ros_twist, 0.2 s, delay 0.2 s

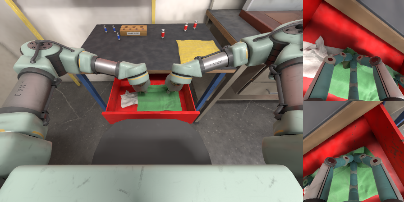R 528 -121 716, 50 -1 -86, -75 -50 -43, 3, tips 0 -9 144, 7 5 143, -8 6 143. L 527 46 715, 50 0 -87, 75 -50 43, 0, tips 0 7 144, 10 -6 144, -5 -3 143. Base. Head 0 55. Camera 106 -9 1185, 56 1 -83, 0 -100 -1

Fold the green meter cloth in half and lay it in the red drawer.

right_twist: {linear: {x: -0.068, y: -0.001, z: -0.004}, angular: {x: 0.00, y: 0.43, z: 0.00}}
right_gripper: {position: 0.000}
right_thumb: {thumb_x: 0.000, thumb_y: 0.000, thumb_z: 0.000}
right_index: {index_x: 0.000, index_y: 0.000, index_z: 0.000}
right_middle: {middle_x: 0.000, middle_y: 0.000, middle_z: 0.000}
left_twist: {linear: {x: -0.072, y: -0.003, z: -0.003}, angular: {x: -0.02, y: 0.47, z: 0.01}}
left_gripper: {position: 0.000}
left_thumb: {thumb_x: 0.000, thumb_y: 0.000, thumb_z: 0.000}
left_index: {index_x: 0.000, index_y: 0.000, index_z: 0.000}
left_middle: {middle_x: 0.000, middle_y: 0.000, middle_z: 0.000}
cmd_vel: {linear: {x: 0.000, y: 0.000}, angular: {z: 0.00}}
head: {pan: 0.00, tilt: 0.00}
